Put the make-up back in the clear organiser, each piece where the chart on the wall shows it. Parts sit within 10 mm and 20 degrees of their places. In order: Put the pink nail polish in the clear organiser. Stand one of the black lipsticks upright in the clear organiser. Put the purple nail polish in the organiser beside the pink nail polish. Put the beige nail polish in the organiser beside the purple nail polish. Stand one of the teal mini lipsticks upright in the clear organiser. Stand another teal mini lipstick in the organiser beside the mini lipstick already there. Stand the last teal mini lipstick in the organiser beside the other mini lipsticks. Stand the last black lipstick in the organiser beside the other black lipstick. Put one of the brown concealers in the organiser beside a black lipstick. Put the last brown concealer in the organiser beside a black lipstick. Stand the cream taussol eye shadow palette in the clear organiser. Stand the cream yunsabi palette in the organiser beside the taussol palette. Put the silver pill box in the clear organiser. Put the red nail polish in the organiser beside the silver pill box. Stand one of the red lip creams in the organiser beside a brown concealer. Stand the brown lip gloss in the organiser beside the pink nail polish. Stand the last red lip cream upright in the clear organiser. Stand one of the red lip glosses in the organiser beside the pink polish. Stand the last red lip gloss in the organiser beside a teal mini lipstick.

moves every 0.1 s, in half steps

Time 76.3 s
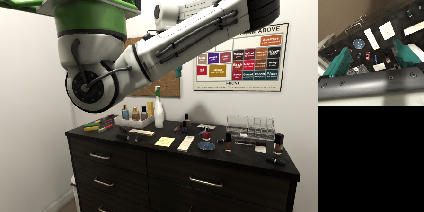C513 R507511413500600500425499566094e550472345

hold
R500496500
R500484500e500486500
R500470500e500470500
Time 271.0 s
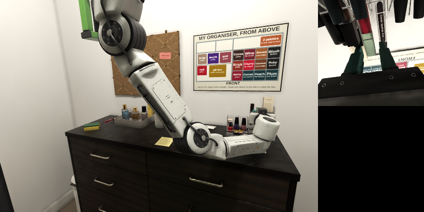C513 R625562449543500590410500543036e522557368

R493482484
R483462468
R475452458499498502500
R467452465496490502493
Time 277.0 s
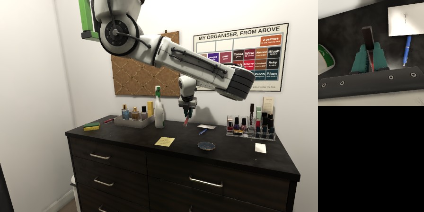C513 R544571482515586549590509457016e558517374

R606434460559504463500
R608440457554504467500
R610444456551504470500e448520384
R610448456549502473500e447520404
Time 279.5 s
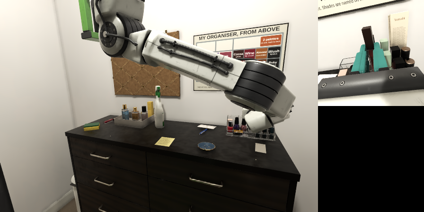C513 R617557451543501590590500457016e551515339

R500540500
R500542500
R500538500
R500528500e503506515
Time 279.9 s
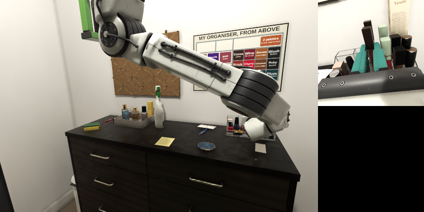C513 R617566451543500590590500457016e550519343

R500516500e505498512
R500508500
R500506500500500500510
R500504500500500500504
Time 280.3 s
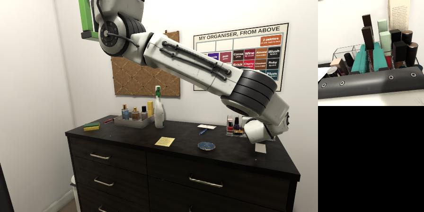C513 R617568451543501590590500457016e551519345

hold
hold
hold
hold
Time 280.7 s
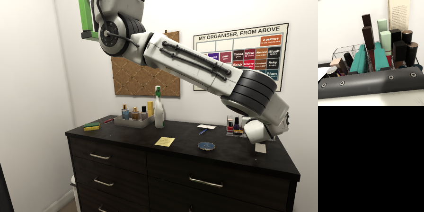C513 R617568451543501590590500457020e551519345

hold
hold
hold
hold
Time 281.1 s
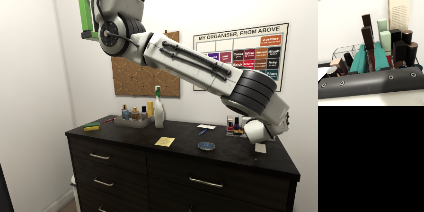C513 R617568451543501590590500457020e551519345

hold
hold
hold
hold
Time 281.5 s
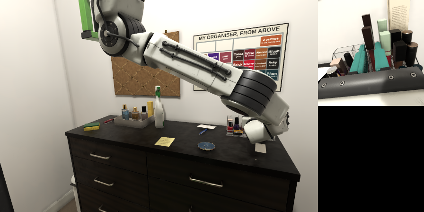C513 R617568451543501590590500457020e551519345

hold
hold
hold
hold
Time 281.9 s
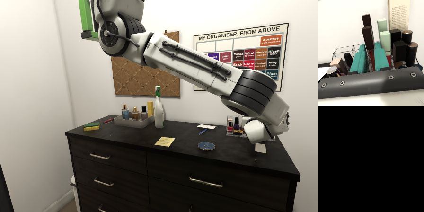C513 R617568451543501590590500457020e551519345

hold
hold
hold
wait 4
R489498478
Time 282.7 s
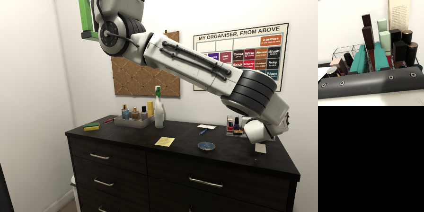C513 R617568451543501590590500457020e551519345

R478498458
R468500445495500503500
R459500446485500508516
R439496452473502514500
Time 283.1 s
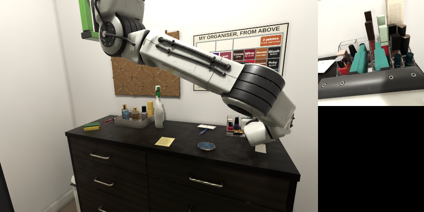C513 R611568441544506590590500456020e547515333

R416494464462502518500
R398492485459502521500
R391488503459502521500
R390486520463502519500e450540466
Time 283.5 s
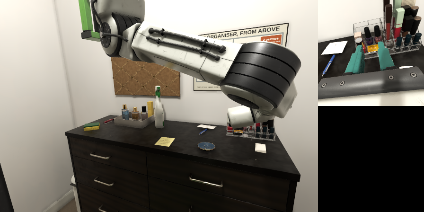C513 R591566437543537583589500454036e539509318

R395484527468500517500e459556490
R401484532472502515500e477556512
R404484534473502514500
R418486530477502512500
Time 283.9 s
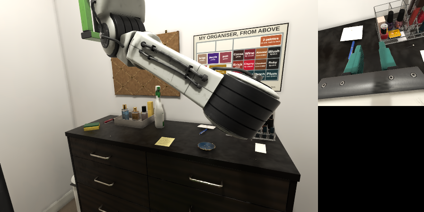C513 R569563443538558572588500453036e533521319

R437490526484502510500
R464496515491500505500
R488498505
hold
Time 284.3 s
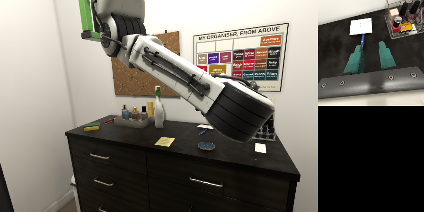C513 R561561447536565567588500453036e535524324

R500500500
hold
hold
B500501500
B500508500
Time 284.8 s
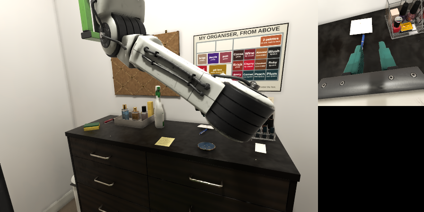C513 R560562447536565567588500453036e535524324

B500521500
B500534500
B500542500
B499545500
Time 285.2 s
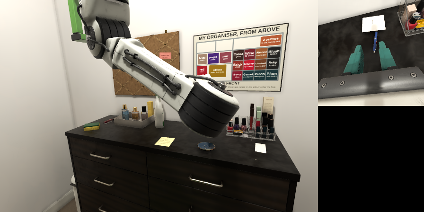C513 R546562454536565567588500453036e523524330

B499543500
B500536500
B500524500
B500510500
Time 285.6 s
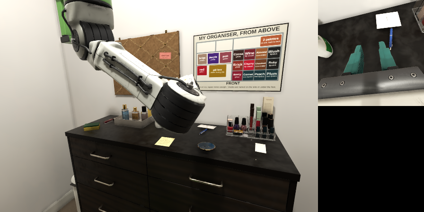C513 R533562460536565567588500453036e508524337

hold
hold
hold
hold
hold
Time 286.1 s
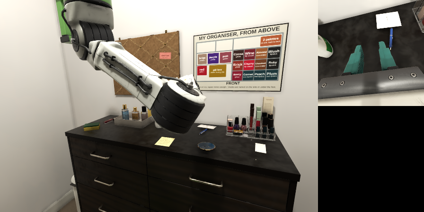C513 R534562460536565567588500453036e508524337

R470494514493500505500
R439490530486502507500
R413486545481502510500
R400482552478502511500
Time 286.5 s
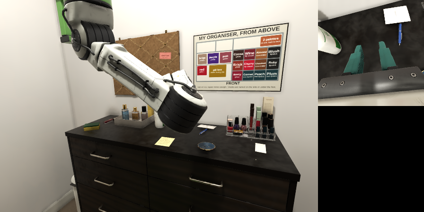C513 R523560465533572561588500452036e513528347

R396482556477502512500
R395484558479502513500
R396484559480502512500
R395486561481502510500e533486670
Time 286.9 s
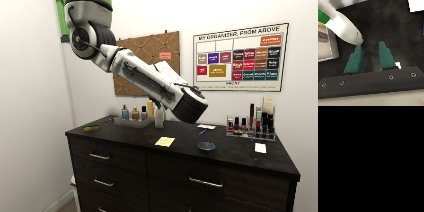C513 R500556477526584548587500451036e522532379

R396486562481500510500e541440677
R398486563481500510500e536406678
R398486566482500509500e515394676
R397488568484502510500e487412663
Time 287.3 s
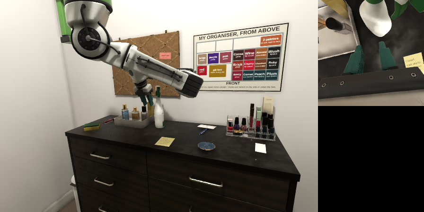C513 R479554490521591535587499451036e528515416

R398490569484502510500e461440647
R398492569484500510500e447452633
R398494569485500511500e434470617
R401496569487500510500e423490602
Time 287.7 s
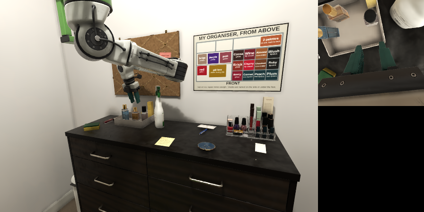C513 R457552505514596524586500450036e517505446

R403498570487500510500
R402500572487500510500
R403506573488502508500
R403510573488502508500
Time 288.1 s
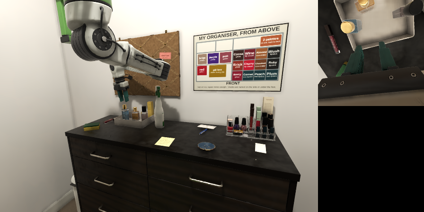C513 R436552520508599513586499449036e498503464

R406516573488500508500
R409522572489500507500
R413534573491500508500
R420548571492500506500
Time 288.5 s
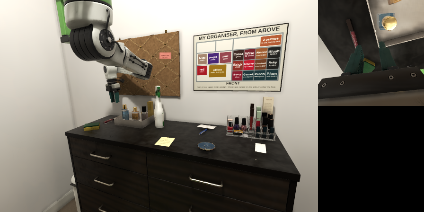C513 R416557536503600504586499448036e474502476

R436564561495500506500
R453572547496500505500
R477566528
R493552515
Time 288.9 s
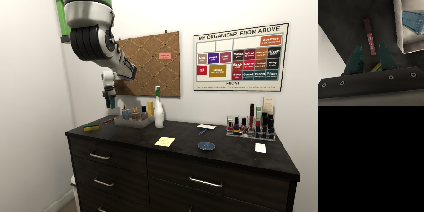C513 R405569545500600499586499448036e454504480

R504530508
hold
hold
hold
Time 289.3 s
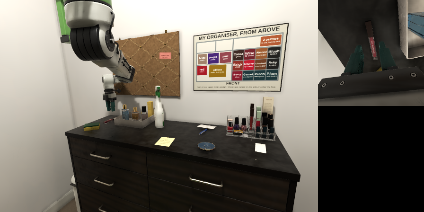C513 R405575546500600500586500448036e452505479

hold
R500526500
R500554500
R500570500
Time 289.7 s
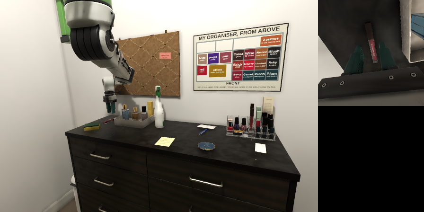C513 R405580546500600500586500448036e450507479

R500570500500500500493
R498558499
R500540500500500500493
R500520500
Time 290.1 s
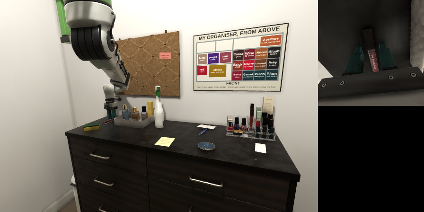C513 R405592546500600499586500448036e444511477

R500506500
R500500500502500501493
hold
hold
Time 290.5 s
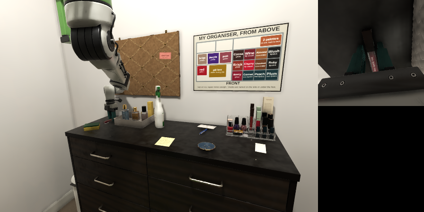C513 R405594547500600500586500448028e444512477

R500498500500500500493
R500498500500500500493
hold
R500498500500500500494
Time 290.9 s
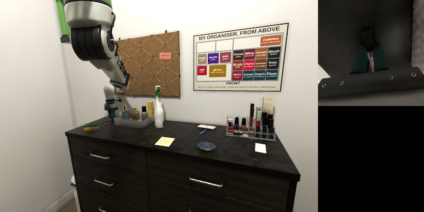C513 R405594547500600500586500448016e444512477

hold
R500500500500500500494
hold
hold
R492478494
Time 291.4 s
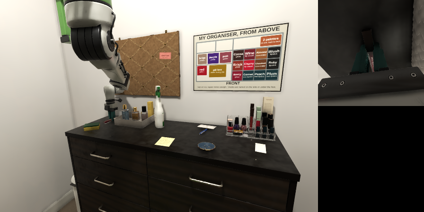C513 R405593547500600500586500448016e444512477

R482458487
R467440470
R461432450e545498499
R479428431
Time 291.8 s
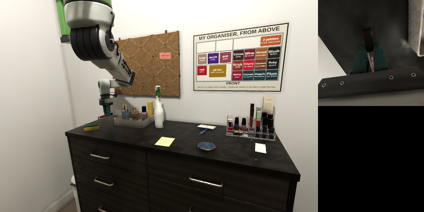C513 R398580539500600501586501448016e452511478

R504430420500500500500
R533436413501500498500
R555442408503500497500
R576450412504500495500
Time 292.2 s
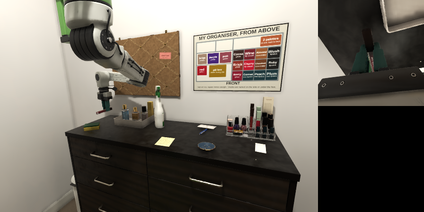C513 R407567521501600504586501449016e472511474

R586456415504500495500
R594462422505500494500
R598466426508500494500e606478448
R603470429509500492500e604466443
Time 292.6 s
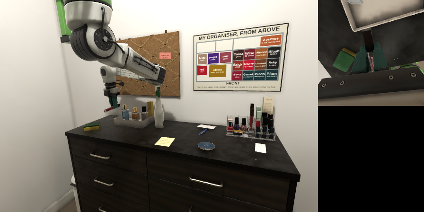C513 R424560506504600509586501449016e495509464

R607474430509500492500
R607476433510498491500
R609478437513498490500
R612480440516500490500
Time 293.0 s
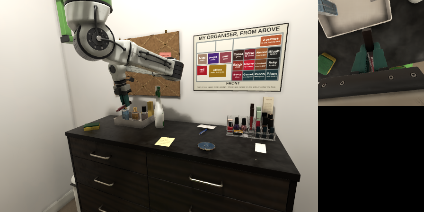C513 R449554491511597520586501450016e516504448

R614482441517500488500
R614480444517498488500
R614482447519498487500
R616484448521500487500
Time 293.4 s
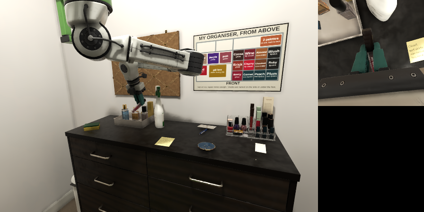C513 R474551479519592534587500451016e532498421

R615486450521500487500
R616486451521498487500e525478323
R618486452523498485500e504492311
R618486455526498485500e484492307
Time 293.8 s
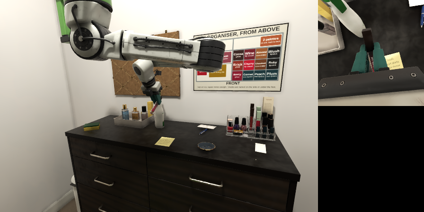C513 R499548469527583549588500452016e538494384

R618488455528498485500e461486312
R620490456528498485500e447480326
R621490458530498483500e435484347
R621490460531498484500e430490369
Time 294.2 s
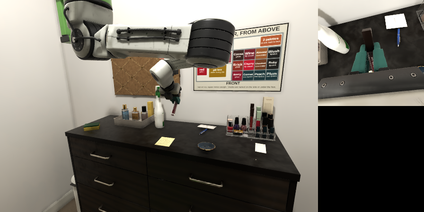C513 R524546461535567566588500453016e528491347

R622490463532498483500e434494395
R622492463532498483500
R620496465532498483500e443532440
R621496468535498483500e452548458
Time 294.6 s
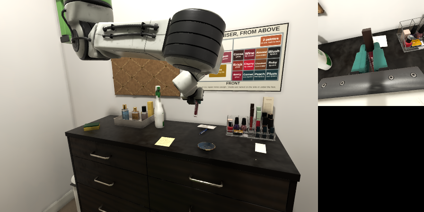C513 R550545453541545579589500454016e515492329

R622496469535498483500e474536481
R621500470535498483500
R621502473535498483500
R620508478531498484500
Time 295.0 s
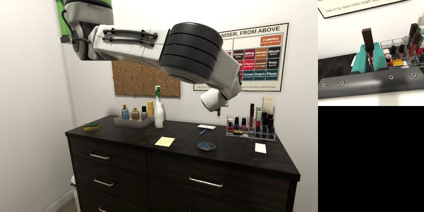C513 R577545447544518588590500456016e514497329

R622514479528498485500e542516556
R621522483523498488500e548520571
R618528489518500491500
R606538497511500496500e549528595
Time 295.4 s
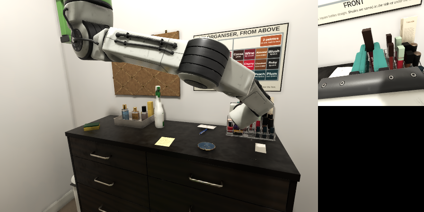C513 R602551444543501590590500457016e524501343

R594546503504502498500e545526602
R570542509
R548534511
R525522508
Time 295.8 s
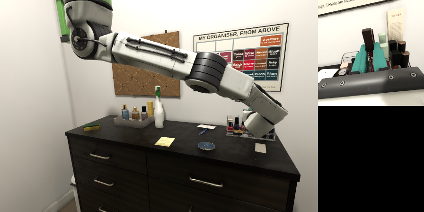C513 R615559445543500590590500457016e531507362

hold
hold
hold
R500498503
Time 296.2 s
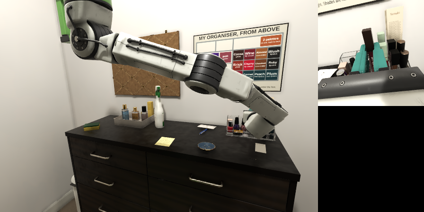C513 R615560446543501590590500457016e531508364

R500500503502498501500
R500510503
R499522502
R500532500
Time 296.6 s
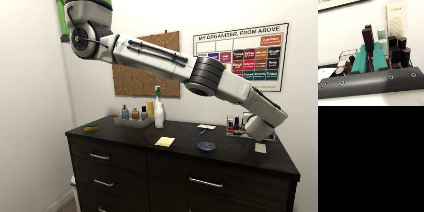C513 R616563446543500590590501457016e531510366

R501536498
R500538500e499526536
R500534500e497524534
R499524502e498520524
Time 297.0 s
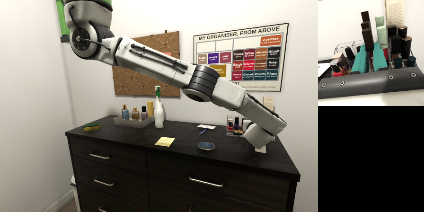C513 R616570446542500591591501458016e530515373

R500514500e498512514
R500508500e500508510
R500506500500500500517e499506507
Re499504504
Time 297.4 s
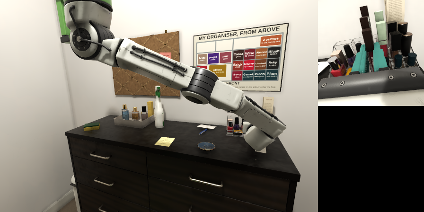C513 R616572446543500590590500457016e530517376

R500500500
hold
hold
hold
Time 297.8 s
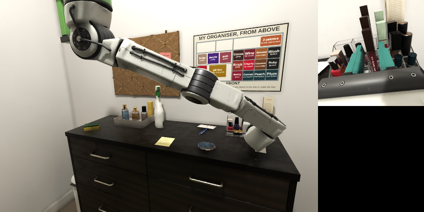C513 R616572446543500590590501457033e530517376

hold
hold
hold
hold
hold
